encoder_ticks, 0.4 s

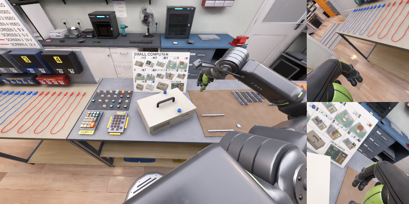R joints 134 104 -116 129 -119 90 -123, 351 -465 219, 0 0 -100, 82 -57 0, 27, tips 15 26 124, 24 68 125, 6 68 125, -10 41 66, -21 39 59. L joints 124 104 -107 130 62 -89 58, 345 468 219, 0 0 -100, -82 -57 0, 39, tips 15 -20 124, 23 -74 126, 6 -74 125, -10 -40 66, -21 -39 60. Torso joints 465. Base. Head -28 48. Camera 90 -37 572, 59 -31 -74, -47 -88 0
3572,3232,730,3520,692,3075,650,27,15,26,124,24,68,125,6,68,125,-10,41,66,-21,39,59,3460,3235,830,3526,2752,1040,2705,39,15,-20,124,23,-74,126,6,-74,125,-10,-40,66,-21,-39,60,465,0,0,2048,1730,2593

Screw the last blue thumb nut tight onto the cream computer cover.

done
